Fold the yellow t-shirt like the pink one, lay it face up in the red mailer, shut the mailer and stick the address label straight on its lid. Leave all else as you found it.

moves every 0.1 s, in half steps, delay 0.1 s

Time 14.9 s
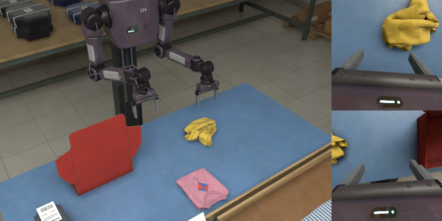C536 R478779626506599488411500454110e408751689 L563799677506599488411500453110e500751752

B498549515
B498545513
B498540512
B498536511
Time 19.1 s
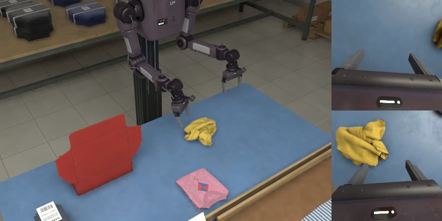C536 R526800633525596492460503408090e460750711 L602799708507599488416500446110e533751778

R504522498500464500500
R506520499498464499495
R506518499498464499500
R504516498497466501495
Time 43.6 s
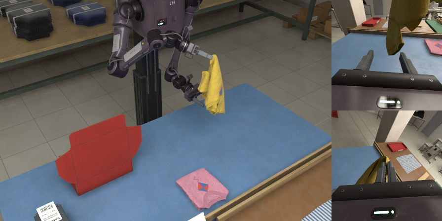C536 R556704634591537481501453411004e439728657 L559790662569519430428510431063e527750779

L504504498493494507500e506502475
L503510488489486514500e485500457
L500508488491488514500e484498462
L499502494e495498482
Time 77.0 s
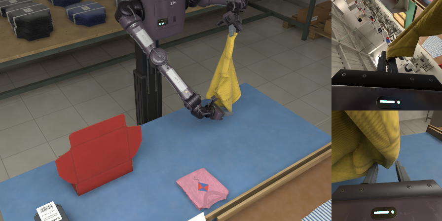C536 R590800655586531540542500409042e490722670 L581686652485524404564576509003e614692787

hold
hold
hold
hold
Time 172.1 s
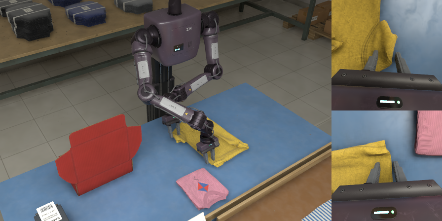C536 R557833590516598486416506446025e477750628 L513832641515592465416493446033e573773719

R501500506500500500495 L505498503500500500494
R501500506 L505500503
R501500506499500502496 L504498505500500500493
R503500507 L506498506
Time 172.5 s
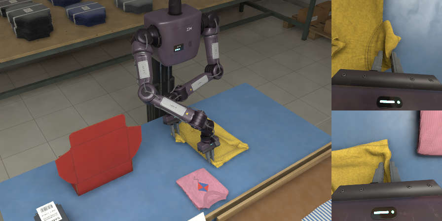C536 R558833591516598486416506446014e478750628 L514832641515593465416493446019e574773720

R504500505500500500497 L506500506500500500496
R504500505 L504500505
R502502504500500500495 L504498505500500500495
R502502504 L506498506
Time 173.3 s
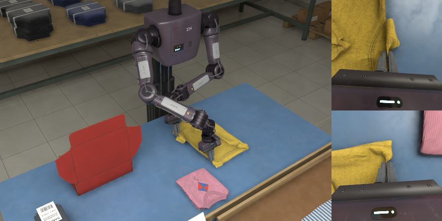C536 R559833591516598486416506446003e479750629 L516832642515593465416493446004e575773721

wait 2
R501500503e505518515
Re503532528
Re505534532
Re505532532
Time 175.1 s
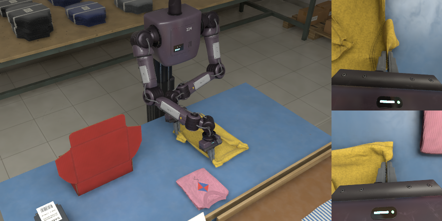C536 R560831592514598483416502446003e483770653 L517829643512592464416490446004e577773723

R513476509490500508500 L516468513494500506500
R512480510490500508500 L516474513494500506500
R512482510490500508500 L517480511495500508500
R512486510490500508500 L518484512496500509500
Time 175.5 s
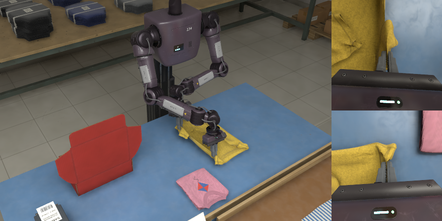C536 R563826594507597476416492446003e484769652 L521822646507591460417483447004e582774728

R512488510492498509500 L519486515496500509500e519502534
R514488511492498509500 L519488515495500511500e520500535
R516488513490500508500 L521490516495500511500
R516490513489500510500 L522490517495500511500
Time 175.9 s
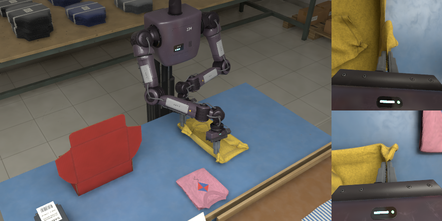C536 R566824596501595469418483446003e485768651 L525820648500590457419475448004e587774736

R514492511489500510500 L522492517495500511500
R516494513490500508500 L521494516496500509500
R516496513490498508500 L521498516496502509500
R514496511490498508500 L521500516495502511500
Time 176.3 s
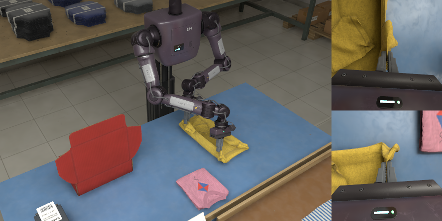C536 R569823598495592462419473448003e488765648 L530818652492589454421467449004e590774746

R512498510492498509500 L519500515494500513500
R514500511491498511500 L519504515495500511500
R514504511489500510500 L521506516495500511500
R514504511489500510500 L519506515494500513500
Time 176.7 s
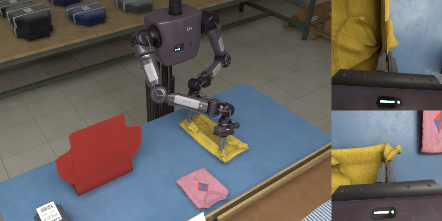C536 R573823600488588455422464449003e493763647 L535819655484586451424458451004e591774756

R512504510489498510500 L517508514492502512500
R512504510490498508500 L517510514493502510500
R512506510492498509500 L516510513495500511500
R512508510491498511500 L516510513496502514500
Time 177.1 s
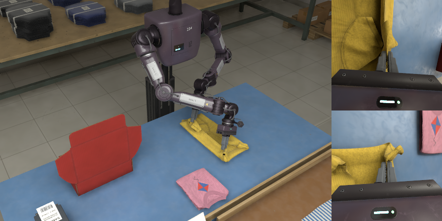C536 R576825602483584448425454451003e498760646 L539821657476582447428449453004e593771764

R512508510490498512500 L517512511495502516500
R510510511488498511500 L514514511494502517500
R510512511489498510500 L512516510494504517500
R511514509491500511500 L511518512495504516500
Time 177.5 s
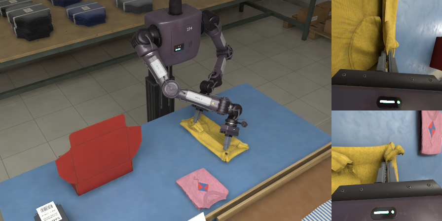C536 R579827605476577441431444455003e506756648 L543824660466576445434439457004e596768770

R508510505492500509500 L509514508494502513500
hold
L499502502
L496500499
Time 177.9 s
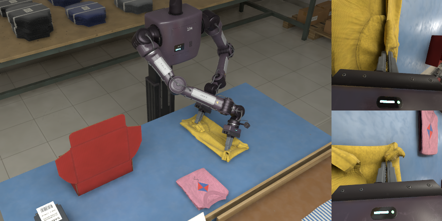C536 R581829606473573438434439457003e514753652 L545826661459571443438432460004e598766773

hold
hold
hold
R496496502 L496500499
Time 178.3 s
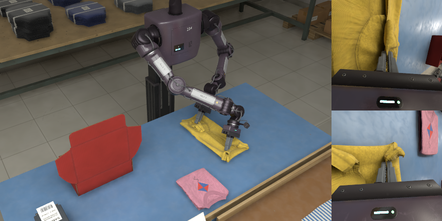C536 R581829605473573438434439457003e513753651 L545826661459571443438433460004e598767773

hold
hold
hold
hold
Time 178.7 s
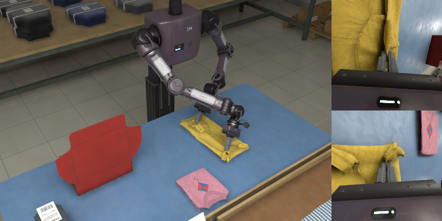C536 R580829605473573438434439457003e513754651 L544827661459572443438433460004e597767773

R499498502500500500510 L497498501500500500510
R497498501500500500506 L497498501500500500505
hold
hold
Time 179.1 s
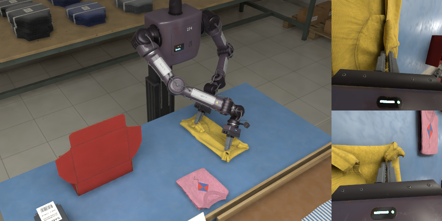C536 R580829606473573438434439457003e513753651 L544826661459571443438433460013e597767773

hold
hold
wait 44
R497496501500500500506 L497498501500500500509
L497496501
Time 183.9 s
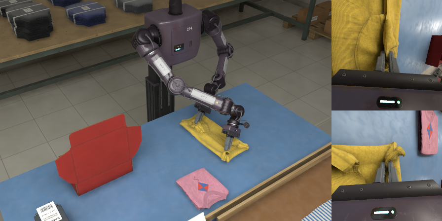C536 R580829606473573438434439457007e513754651 L544826661459571443438433460008e597767773

R497494501500500500513 L498496499500500500517
R497494501 L500496500
R499490504 L501490503
R505484510 L503482509
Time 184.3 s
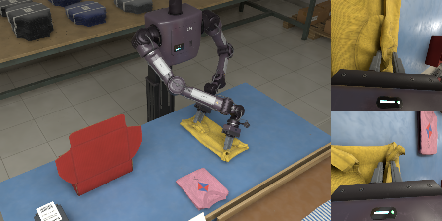C536 R580828605472573438434439457020e513753651 L544826661459571443438433460025e598767773

R511478517 L511476517
R516470523 L521468523
R519466526 L526464526
R513466525 L528466527e534468517
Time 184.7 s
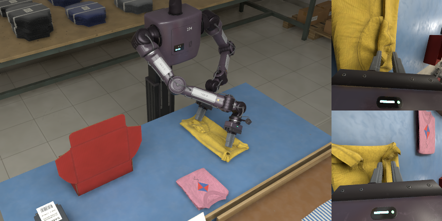C536 R583824609472573438434439457020e514753652 L547820664459571443438433460025e601763776

R501472520502500494500 L527472525501500498500
R487478516509500482500 L528478523502500494500
R470480509515498474500 L528484523504498491500
R455480507516498472500 L528486523504498491500
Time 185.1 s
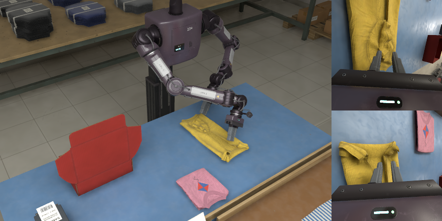C536 R585818614477577440430444455020e509756650 L555814670461573444437434459025e607756780

R446480506516500472500 L530486524503498492500
R439480506516500472500 L533488526503500492500
R432482506516500472500 L534488525504500491500
R428482508516500472500 L532490523504498491500
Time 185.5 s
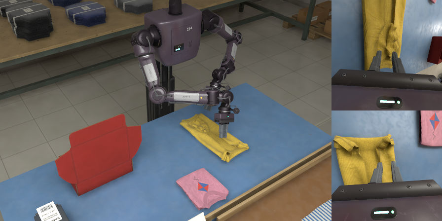C536 R574813615496587450421467449020e487767650 L562811675466576445433439457025e612749784

R429484511516500472500 L530492524504498491500
R432486513516500472500 L528492523504498491500
R438488519516500472500 L526492519503498492500
R448492526514500471500 L522496517503500492500
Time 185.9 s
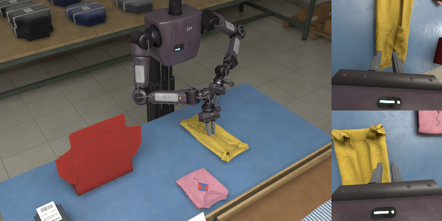C536 R558810617515591461416491446020e466775663 L569809680472580447430446454025e617742787

R458496532516498472500 L518498516503500492500
R464498536520498477500e528512630 L514500516503498492500
R469502533518498483500e548504605 L508500513
R482504517510500492500e528500537
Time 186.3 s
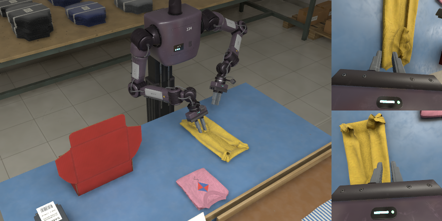C536 R549809624535590474418516445020e462779689 L573809684478583448427451453025e619736789

Re503500481 L499498502
Re494502458
Re492502454
Re488500452
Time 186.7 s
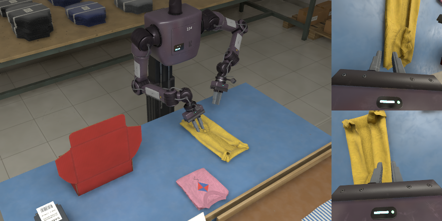C536 R547809626538590478418521446020e464779690 L574809684478583449427451452025e619735789

Re483496446
R499498502e475492439
Re470486433
Re468480429
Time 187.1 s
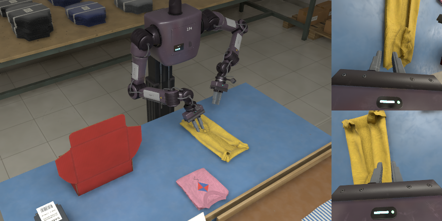C536 R547809626538590477418521446020e459778678 L574809685478583449427451452025e619735789

Re466474423
Re466468423
R490502512506498494503e453464441 L501500506499500497500
R477506532516496486500e433470483 L505500510501500496500
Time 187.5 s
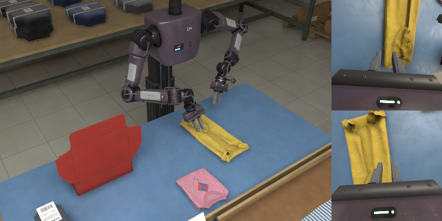C536 R547809626538590478418521446020e451772662 L574809684478583449427451452025e619735789

R466510549523496479504e424478522 L506498516501500496500
R462512554524496478500 L505498518501498496500
R462516554524496478500 L504500519501498496500
R465518554524496478500 L504500517501500496500
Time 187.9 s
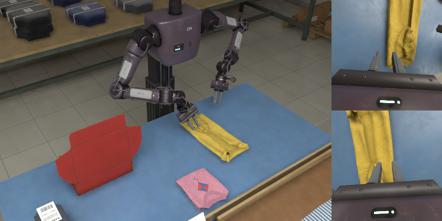C536 R540812635549587492424539449024e435766664 L576809687481584449426454452025e621731790

R465522558524496478500 L502500516502500494500
R465524561524498478500 L500500514
R472518546518498483503 L498498511502498497500
R486508522508498491500 L498498506
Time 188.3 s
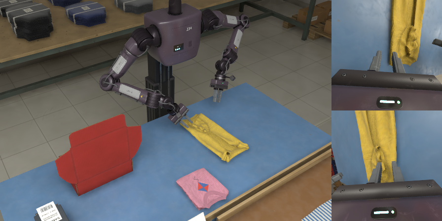C536 R533816647563577509433560456024e422761676 L576809690484585449424457451025e622727791

L499500502
hold
hold
hold
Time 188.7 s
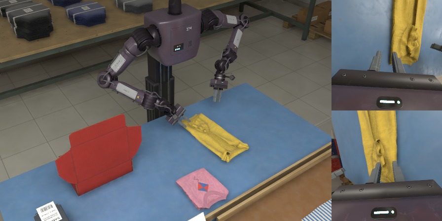C536 R531817650566574512436565458027e420759678 L576809691485585450424458450025e622727791

hold
hold
hold
R499500502
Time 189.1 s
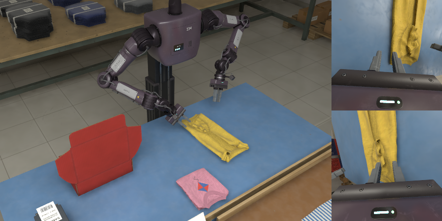C536 R531818650566574512436564458027e420759678 L576809691485585450424458450025e622727791

hold
R499500502
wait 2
R504512505505500496497
R511524509507498493500
R513526509508496491500
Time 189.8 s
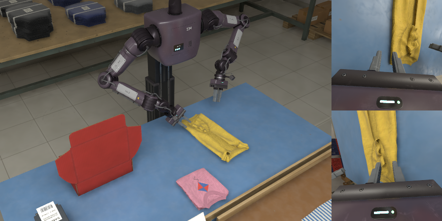C536 R532820651568572514437567459027e420760678 L576809691485585450424458450025e622727791

R512522510510496492500
R514518511510498492500
R516512513508498491500
R514510511
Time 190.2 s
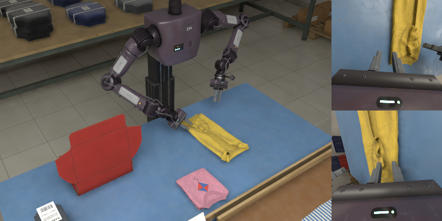C536 R535824653572566521443573463024e424763678 L576809691485585450424458450025e622727791

R514510511
R516508513
R518506512
R518504512
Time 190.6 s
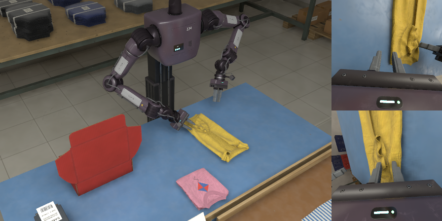C536 R539827655573565522444574463024e427765679 L576809691485585450424458450025e622727791

R517502514
R511500509
hold
R499498502500498500497
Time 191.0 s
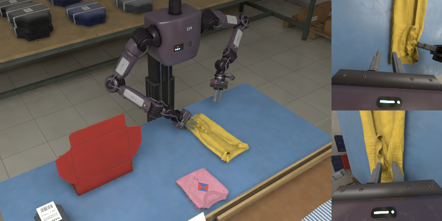C536 R542827657572565522444574464024e429767680 L576809691485585450424458450025e622727791

R497500501500498500509
R497500501
hold
hold
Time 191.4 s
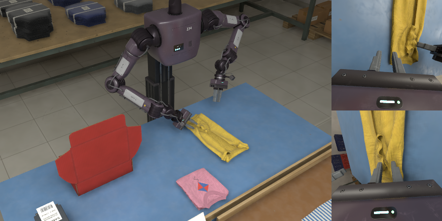C536 R542827657572565522444574463023e429767679 L576809691485585450424458450025e622727791

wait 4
R499500502500500500494
hold
hold
hold
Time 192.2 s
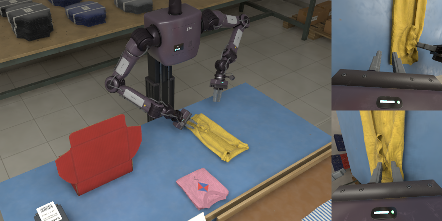C536 R542827657572565522444574463017e429767679 L576809691485585450424458450025e622727791

hold
hold
R499498502500500500495
hold
hold
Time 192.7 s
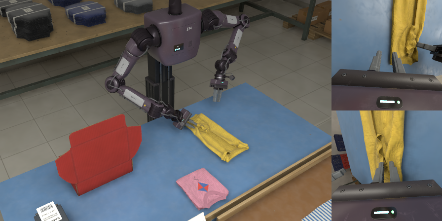C536 R542827657572566522444574463012e429767679 L576809691485585450424458450025e622727791

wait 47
R498500499500500500496
hold
hold
R499498502
hold
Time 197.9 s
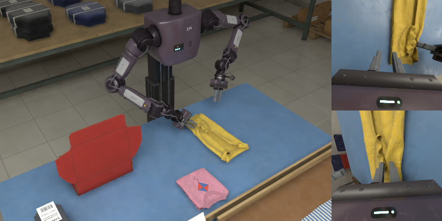C536 R542827657572566522444574463006e430767679 L576809691485585450424458450025e622727791

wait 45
R499500502500500500495
hold
hold
R497498501
hold
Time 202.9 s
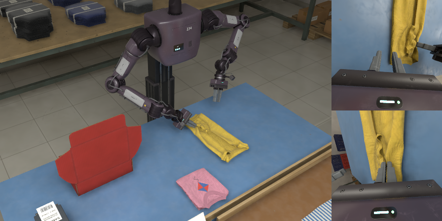C536 R543827657572566523444574463000e430767679 L576809691485585450424458450025e622727791

hold
hold
hold
R489500495
R479498489
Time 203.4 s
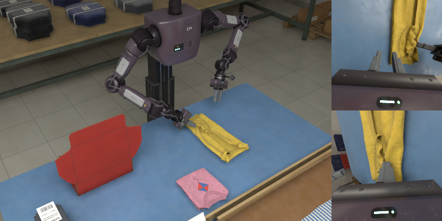C536 R542827657572566523444574463000e429767679 L576809691485585450424458450025e622727791

R476496489
R480494490500502500510
R484490492493502507500
R485488493485502516517
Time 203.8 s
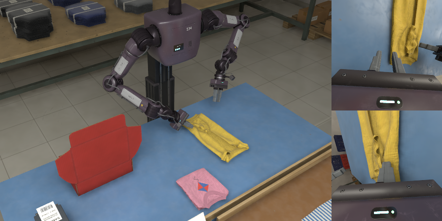C536 R538826654572566522443573463000e427765679 L576809691485585450424458450025e622727791

R485482493481502521500
R487474494481504521513
R490466493482504520500
R492464497484502518500
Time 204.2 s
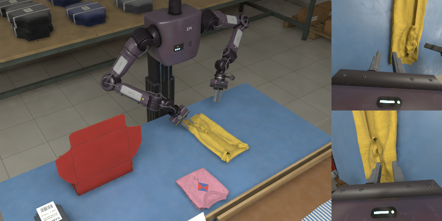C536 R535822653561579510432558456026e424763678 L576809691485585450424458450025e622727791

R494478498490500512500
hold
hold
R499498502
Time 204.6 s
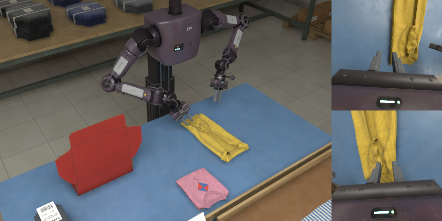C536 R534818652555584505427550453026e425763675 L576809691485585450424458450025e622727791

hold
R501500503499500502503
R511502509493502507500
R522502517484502514504
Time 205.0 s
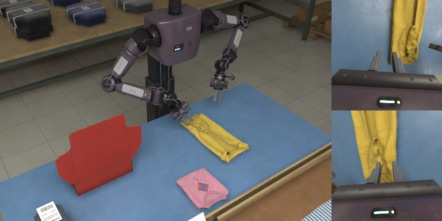C536 R535818652553584504427548452026e425763675 L576809691485585450424458450025e622727791

R525504521482502517500
R521504519482502517500
R518504516482502517500
R516506513482502517504
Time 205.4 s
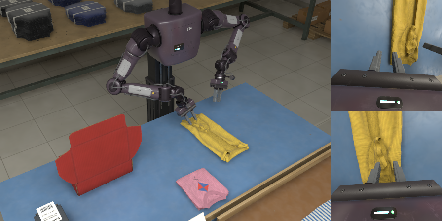C536 R540819656542590491421532448030e431768676 L576809691485585450424458450025e622727791

R511508509481502519500
R504508505484502518500
R502510504491500511500
R504514505496500502500
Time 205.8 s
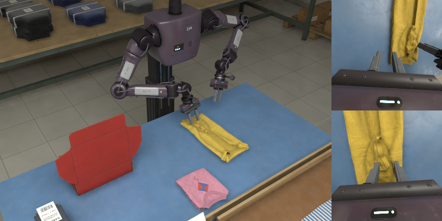C536 R543821658530593479417514446034e437769668 L576809691485585450424458450025e622727791

R502520504
R501526503
R501528503
R502528501
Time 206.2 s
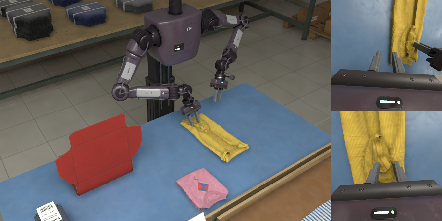C536 R543826659529593478417514446034e439767661 L576809691485585450424458450025e622727791

R500516500
hold
hold
R499500502
hold
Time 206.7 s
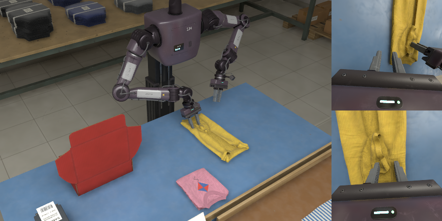C536 R544829659530593478417514446034e439766658 L576809691485585450424458450025e622727791

R499498502500500500493
hold
R499500502
R499500502500500500504
